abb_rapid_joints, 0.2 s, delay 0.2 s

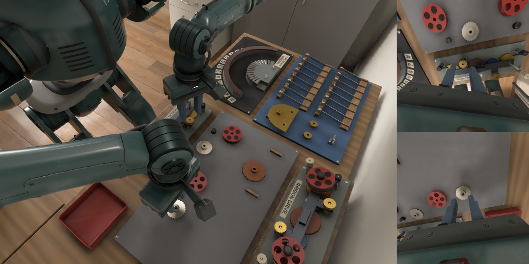R joints 113 36 -114 98 -73 78 -123, 472 -164 57, 0 0 -100, -1 -100 0, 27. L joints 96 24 -87 113 97 -93 64, 365 40 70, 0 0 -100, -43 -90 0, 32. Torso joints 262. Base. Camera 604 -290 550, -31 49 -81, 82 57 2
T_ROB_R: MoveAbsJ [112.9,36.4,-114.4,98.3,-72.8,77.7,-123.4], vmax, fine, tool0;
T_ROB_R: g_MoveTo 26.8;
T_ROB_L: MoveAbsJ [96.1,24.4,-87.2,112.8,97.3,-92.9,63.5], vmax, fine, tool0;
T_ROB_L: g_MoveTo 31.8;
Set_torso [262.1];
Set_base [0.0,0.0,0.0];

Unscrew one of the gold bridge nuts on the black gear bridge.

T_ROB_R: MoveAbsJ [112.9,36.4,-114.4,98.4,-72.8,77.7,-123.4], vmax, fine, tool0;
T_ROB_L: MoveAbsJ [95.1,24.4,-88.4,113.1,95.8,-91.7,52.8], vmax, fine, tool0;
Set_base [-0.1,0.0,0.0];
